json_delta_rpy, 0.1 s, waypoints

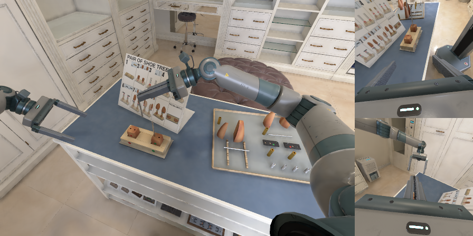R 632 -61 290, 19 91 -36, 98 -21 0, 5. L 721 220 134, -24 -75 -62, -95 30 0, 128. Base. Head -19 46. Camera 133 -27 679, 65 -23 -72, -33 -95 0

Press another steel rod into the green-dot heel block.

{"right": {"position": {"x": -20.8, "y": -24.2, "z": 18.7}, "rotation": {"roll": 0.3, "pitch": 0.2, "yaw": 0.1}, "grip": 0.00}, "left": {"position": {"x": 0.4, "y": 0.7, "z": -0.6}, "rotation": {"roll": 0.1, "pitch": 0.0, "yaw": 0.0}}}
